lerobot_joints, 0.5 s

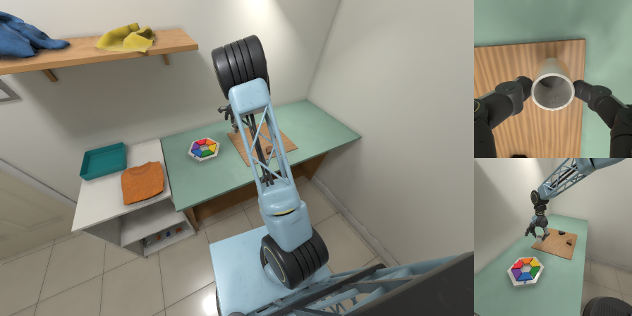R joints -11 40 -23 87 18 55 -18, 813 -58 103, 4 0 -100, 100 1 4, 43, tips 0 -35 176, 30 100 175, 0 31 178, -30 100 175. Torso joints 353. Camera 14 180 741, 63 -20 -75, -30 -95 0
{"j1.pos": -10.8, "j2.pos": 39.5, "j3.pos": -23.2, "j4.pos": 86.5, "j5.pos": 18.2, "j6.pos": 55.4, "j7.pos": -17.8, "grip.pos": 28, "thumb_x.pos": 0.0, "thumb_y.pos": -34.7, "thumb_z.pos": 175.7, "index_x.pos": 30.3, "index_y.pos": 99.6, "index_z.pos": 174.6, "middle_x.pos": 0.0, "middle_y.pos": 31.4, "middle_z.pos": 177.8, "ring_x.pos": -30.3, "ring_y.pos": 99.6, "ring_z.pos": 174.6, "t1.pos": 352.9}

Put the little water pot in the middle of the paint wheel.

{"j1.pos": -22.3, "j2.pos": 35.6, "j3.pos": -22.5, "j4.pos": 92.5, "j5.pos": 16.2, "j6.pos": 52.8, "j7.pos": -6.0, "grip.pos": 19, "thumb_x.pos": 0.0, "thumb_y.pos": -23.3, "thumb_z.pos": 172.8, "index_x.pos": 30.3, "index_y.pos": 98.3, "index_z.pos": 175.3, "middle_x.pos": 0.0, "middle_y.pos": 15.2, "middle_z.pos": 173.7, "ring_x.pos": -30.3, "ring_y.pos": 98.3, "ring_z.pos": 175.3, "t1.pos": 353.0}
